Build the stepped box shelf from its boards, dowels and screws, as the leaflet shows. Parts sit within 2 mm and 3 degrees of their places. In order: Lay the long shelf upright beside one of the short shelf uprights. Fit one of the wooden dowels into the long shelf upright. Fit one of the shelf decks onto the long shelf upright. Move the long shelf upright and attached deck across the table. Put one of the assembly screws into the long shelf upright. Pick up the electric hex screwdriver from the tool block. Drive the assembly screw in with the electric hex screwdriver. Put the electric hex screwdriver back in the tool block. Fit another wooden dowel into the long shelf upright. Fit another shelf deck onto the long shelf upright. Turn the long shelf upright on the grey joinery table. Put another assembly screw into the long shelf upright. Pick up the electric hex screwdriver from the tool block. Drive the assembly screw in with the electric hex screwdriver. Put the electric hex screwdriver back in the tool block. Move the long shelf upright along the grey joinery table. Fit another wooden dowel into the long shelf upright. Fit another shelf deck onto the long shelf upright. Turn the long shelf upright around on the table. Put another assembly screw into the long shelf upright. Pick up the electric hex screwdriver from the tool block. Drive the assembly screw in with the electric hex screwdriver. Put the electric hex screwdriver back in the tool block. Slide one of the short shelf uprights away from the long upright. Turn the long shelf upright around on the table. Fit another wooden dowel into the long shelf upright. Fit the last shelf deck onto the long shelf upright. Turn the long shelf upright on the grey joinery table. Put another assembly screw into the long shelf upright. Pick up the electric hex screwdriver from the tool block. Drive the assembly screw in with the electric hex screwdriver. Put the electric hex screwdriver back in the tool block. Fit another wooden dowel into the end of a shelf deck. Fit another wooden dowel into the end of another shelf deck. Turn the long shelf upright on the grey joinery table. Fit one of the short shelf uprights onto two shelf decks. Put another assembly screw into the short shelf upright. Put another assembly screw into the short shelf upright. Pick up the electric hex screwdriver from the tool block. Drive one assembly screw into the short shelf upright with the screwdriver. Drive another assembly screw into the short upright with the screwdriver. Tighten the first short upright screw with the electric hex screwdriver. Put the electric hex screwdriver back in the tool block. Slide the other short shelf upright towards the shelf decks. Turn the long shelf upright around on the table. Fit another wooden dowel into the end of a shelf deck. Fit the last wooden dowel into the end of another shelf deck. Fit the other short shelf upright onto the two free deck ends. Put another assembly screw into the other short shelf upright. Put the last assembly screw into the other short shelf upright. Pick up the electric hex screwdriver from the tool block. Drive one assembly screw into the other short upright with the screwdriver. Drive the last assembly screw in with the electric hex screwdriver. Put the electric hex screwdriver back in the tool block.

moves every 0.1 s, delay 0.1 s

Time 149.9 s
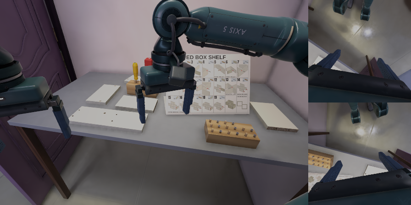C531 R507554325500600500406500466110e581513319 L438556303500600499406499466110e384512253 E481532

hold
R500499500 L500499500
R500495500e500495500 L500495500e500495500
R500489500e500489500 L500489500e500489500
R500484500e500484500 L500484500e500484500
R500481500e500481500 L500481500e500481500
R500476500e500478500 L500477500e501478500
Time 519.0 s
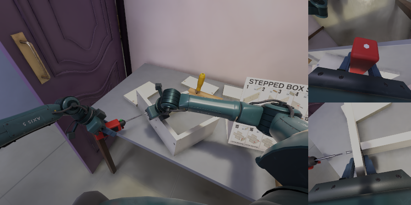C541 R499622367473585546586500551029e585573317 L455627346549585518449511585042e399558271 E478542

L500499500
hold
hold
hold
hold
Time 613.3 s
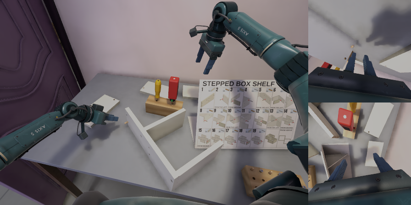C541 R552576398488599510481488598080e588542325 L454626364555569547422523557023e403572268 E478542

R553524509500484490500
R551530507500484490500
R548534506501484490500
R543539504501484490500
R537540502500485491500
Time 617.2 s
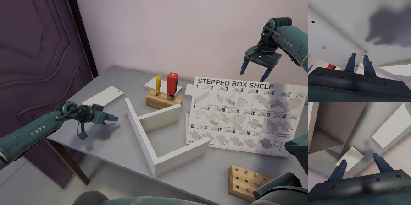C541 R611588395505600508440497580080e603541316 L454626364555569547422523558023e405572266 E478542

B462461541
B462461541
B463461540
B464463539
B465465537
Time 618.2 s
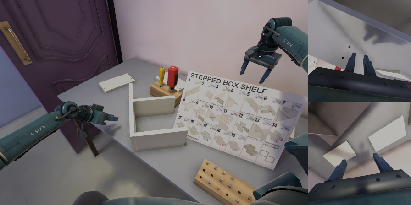C541 R611588395505600508440497580080e602541316 L454626364555569547421523557023e403572268 E478542

B486486515
B491491510
B495495505
hold
hold
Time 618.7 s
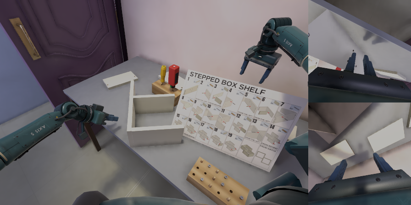C541 R610588395505600508440497580080e602541316 L454626364555569547421523557023e403572268 E478542

hold
hold
hold
R503499500501508502510
R506498501503518504500
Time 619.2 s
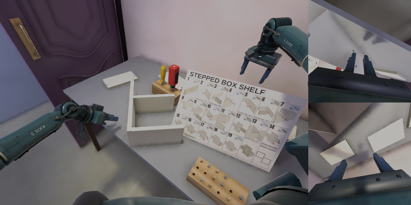C541 R611588395505600508441497581080e602541316 L454626364555569547421523557023e403572268 E478542

R509498500504526505500
R511500498504530506500
R512502497505532507500
R512503496506532507500
R513506493505532507500
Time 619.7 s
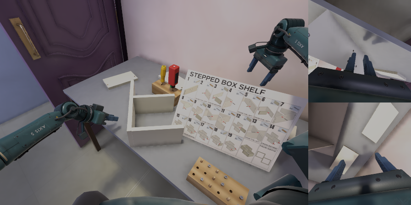C541 R616588394499599514490486599090e605542313 L454626364555569547422523558023e403572268 E478542

R514507491505533507500
R516509489505533507500
R516510488505532507500
R517511486505532507500
R518512484505533507500
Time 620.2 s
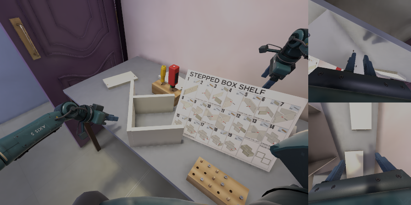C541 R623592390498597523545480587090e615542302 L454626364555569547422523558023e403572268 E478542

R519513482505533507500
R519513481505532507500
R520512479505532507500
R522512477505533507500
R523512475505533507500
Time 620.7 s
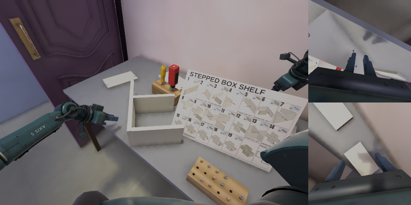C541 R634599380503595532589483543090e623537288 L454626364555569547422523558023e403572268 E478542

R523512474505532507500
R524510473505532507500
R525508472505531507500e505489478
R521506476504525506500e503490483
R515505483503518504500e502494490
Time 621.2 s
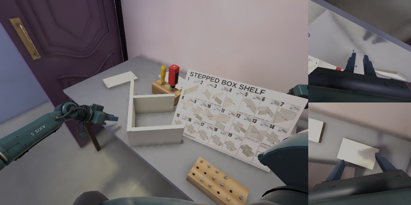C541 R648605365512592536598496478090e627529276 L454626364555569547422523558023e403572268 E478542

R508503491501510502500e500495495
Re500499498
hold
hold
hold
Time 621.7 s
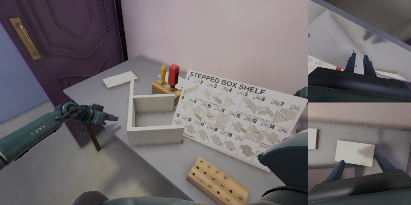C541 R651606361514592536594499466090e627527273 L454626364555569547422523557023e403572268 E478542

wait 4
R501513503
R502526506
R503536509
R503540510
R503539509
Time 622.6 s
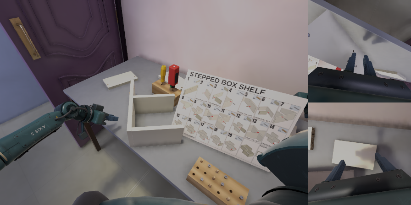C541 R652616364513592536594499466090e626531279 L454626364555569547422523557023e403572268 E478542

R503535508
R502527505
R501520503
R501515500
R500514500
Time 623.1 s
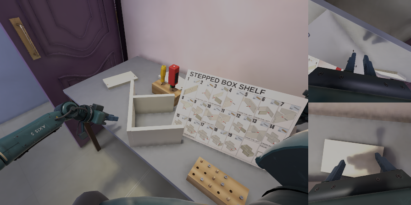C541 R653633367513592536594499466090e623540289 L454626364555569547422523557023e403572268 E478542

R501514500
R500513500
R501509500
hold
hold
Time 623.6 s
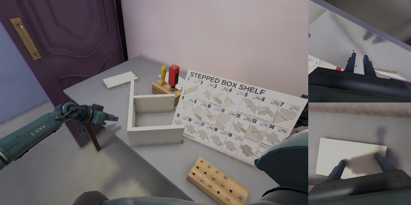C541 R653637368513592538594501466090e622543291 L454626365555569547422523558023e404572269 E478542

R511508493
R522507486498500499500
R530507479497500499500
R531506478497500499500
R531506476497500499500
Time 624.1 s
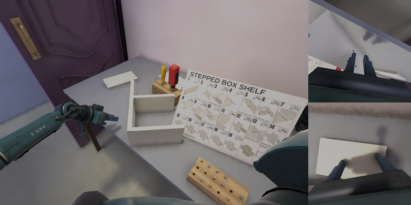C541 R661637363512592537594501466090e622543290 L454626365555569547422523558023e404572269 E478542

R530506476497500499500
R529506476497500499500
R527505475497499499500
R518505471497499499500
R507505468497500499500
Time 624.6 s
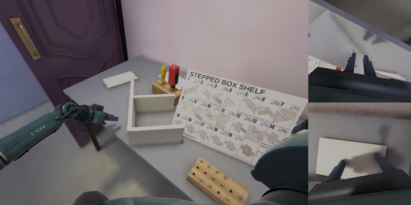C541 R675638353512593535594501466090e622546290 L454626365555569547422523558023e403572268 E478542

R494505467497500499500
R485505468497499500500
R481505470497499500500
R483503474497500500500
R489494484
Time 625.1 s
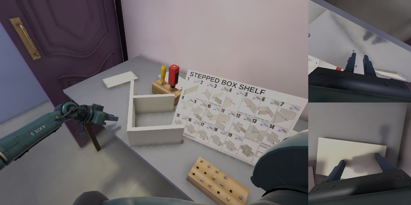C541 R673638336512594533594500466090e625533283 L454626365555569547422523558023e403572268 E478542

R495482494
R498470497
R498464495
R497454492
R495448490
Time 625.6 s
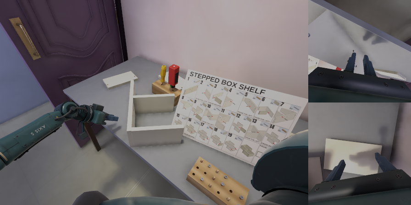C541 R670629330512594531594499466090e624520279 L454626364555569547422523557023e403572268 E478542

R495453490
R496465493
R498482496
hold
hold
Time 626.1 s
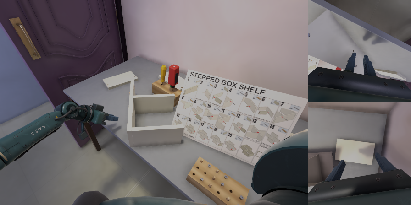C541 R668606326512594531594499466090e620503272 L454626365555569547422523557023e403572268 E478542

hold
hold
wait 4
R490495508497493499480
R481489516494485499500
R486482519490478499500
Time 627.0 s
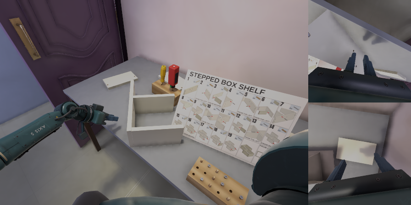C541 R665604328510595529596498473080e619502273 L454626365555569547421523557023e403572268 E478542

R497480519488473499500
R505491516487472501500
R506506510487473502500
R500518505490479502500
R494522502494487502500
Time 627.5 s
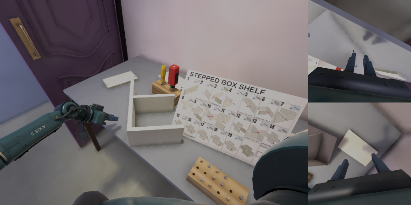C541 R665600335501599512598497517070e619508281 L454626364555569547421523557023e403572268 E478542

R494515500497494501500
hold
hold
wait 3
R500500501
R499499501
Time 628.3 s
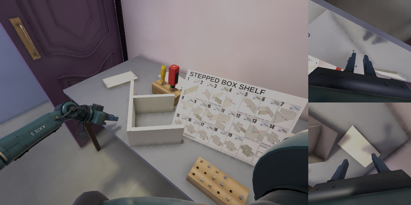C541 R663606336498600506596500529070e620513284 L454626364555569547422523557023e403572268 E478542

hold
R500500500
hold
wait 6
R500513501
R500527501
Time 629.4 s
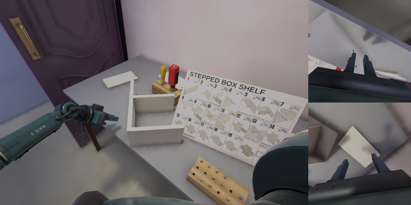C541 R663606336498600506596500529070e620513284 L454626364555569547422523557023e403572268 E478542

R500539501
R500542501
R499542501
R500538501
R500530501
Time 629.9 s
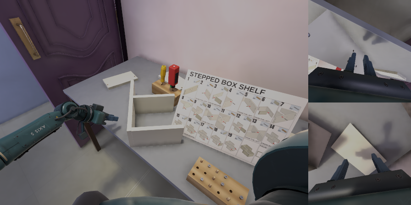C541 R662625337498600506596500529070e623527287 L454626364555569547422523557023e403572268 E478542

R500521501
R500516501
R500514500
R500514500
R501513500
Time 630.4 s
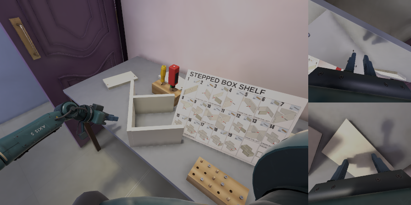C541 R662637337498600506596500529070e623538288 L454626364555569547422523557023e403572268 E478542

R500509500
hold
hold
hold
R494508492
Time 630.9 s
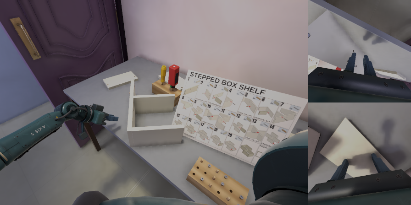C541 R663639337497600506596501529070e623540288 L454626365555569547422523558023e404572269 E478542

R487507483500499499500
R482507475
R481507471499500499500
R480507469
R480507469498500500500
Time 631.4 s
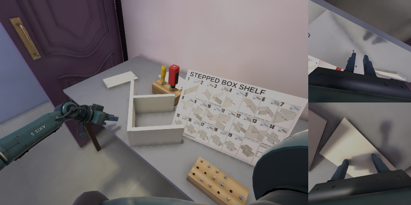C541 R656638328499600506596499529069e623529287 L454626365555569547422523558023e404572268 E478542

R480507469
R480507469
R480507469498500499500
R481507470
R483507472
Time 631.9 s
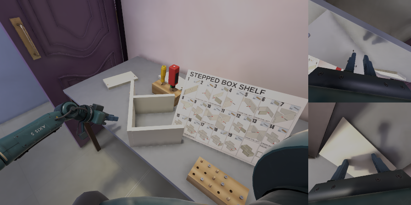C541 R647639315499600504596500529069e622518286 L454626365555569547422523558023e404572269 E478542

R485506476
R491496485
R496484493
R500471499
R499463499
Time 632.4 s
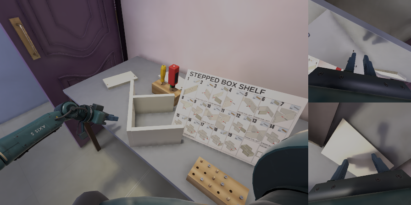C541 R641636305499600503596500529070e620511283 L454626364555569547422523557023e403572268 E478542

R499453499499500500500
R500446499
R500452499
R500465499
R500482500
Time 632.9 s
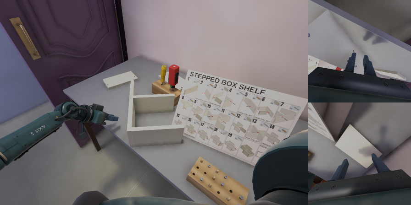C541 R642609305500600503596499529070e612492277 L454626365555569547422523557023e403572268 E478542

R500495500
hold
hold
hold
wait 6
R501499502500507504540
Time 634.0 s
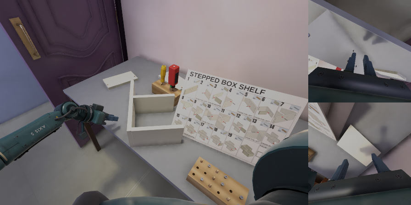C541 R642607305500600502596500529070e610489275 L454626364555569547422523557023e403572268 E478542

R501499504499516508500
R502499505496523511500
R501500504493527512500
R502500504491529510500
R502501503489530507500
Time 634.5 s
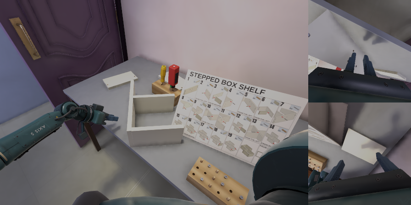C541 R642606306485599499599515498100e612493277 L454626364555569547422523557023e403572268 E478542

R503502502486530504500
R504502501485529501500
R506501500485528498500
R506500500485527497500
R506499500487522497500
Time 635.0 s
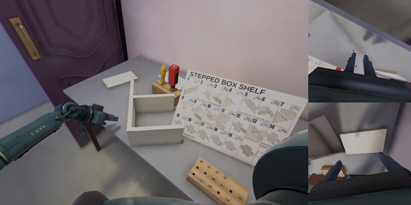C541 R644607307475596487584515447110e612500288 L454626364555569547421523557023e403572268 E478542

R505500499491516497500
R503500499495508498500
hold
hold
hold
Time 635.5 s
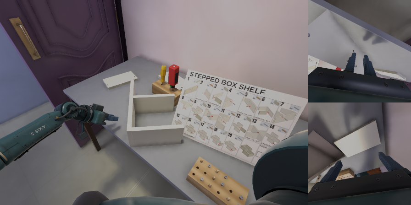C541 R646607307474594478564500423110e611503293 L454626364555569547421523557023e403572268 E478542

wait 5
R498512498
R496526496
R494536494
R493540495
R492540494
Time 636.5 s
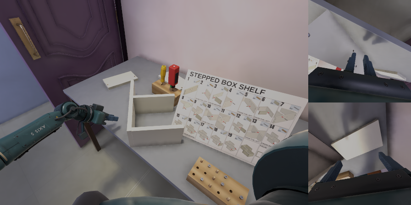C541 R645614306474594478564500424110e614508293 L454626364555569547422523557023e403572268 E478542

R494536495
R496528497
R497521498
R499516499
R500514500
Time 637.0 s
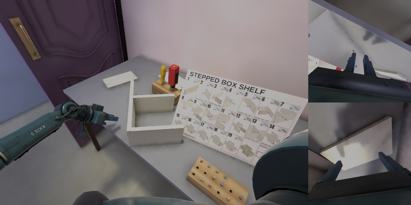C541 R642632303474594478564500424110e618520293 L454626364555569547422523557023e403572268 E478542

R500513500
R500513500
hold
R500508500500501499500
hold
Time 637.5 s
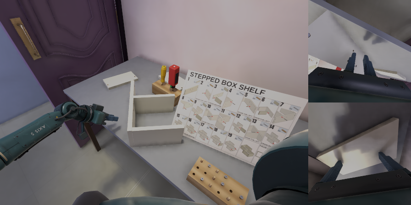C541 R642638304473594479565501424109e620525293 L454626365555569547422523558023e404572269 E478542

hold
R493508490
R485507480
R478507471
R476506469
